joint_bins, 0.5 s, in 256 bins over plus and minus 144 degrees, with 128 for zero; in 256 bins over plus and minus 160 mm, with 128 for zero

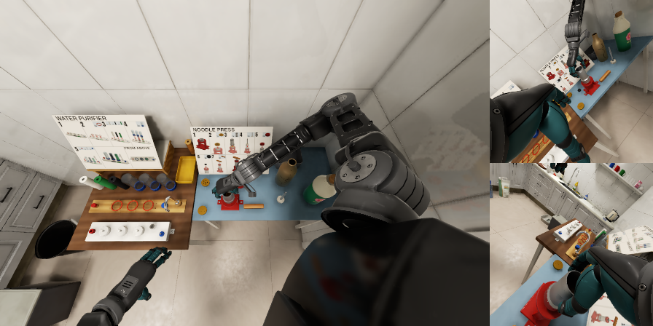R joints 26 68 -71 123 27 -37 34, 369 -201 180, -1 -1 -100, 79 62 -1, 61, tips 15 9 125, 24 85 126, 7 85 126, -10 40 63. L joints 19 54 -35 126 72 -67 -28, 385 147 312, 1 0 -100, -24 97 0, 96, tips 15 12 123, 21 -106 124, 4 -106 125, -13 -107 122. Torso joints 614. Base. Head -60 63. Camera 191 -55 918, 23 -39 -89, -87 -50 0

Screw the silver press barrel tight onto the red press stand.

150 127 109 120 174 133 70 160 128 128 128 128 128 128 128 128 128 128 128 128 128 128 128 128 128 128 128 255 128 128 128 128 128 128 128 128 128 128 128 128 128 128 128 128 128 128
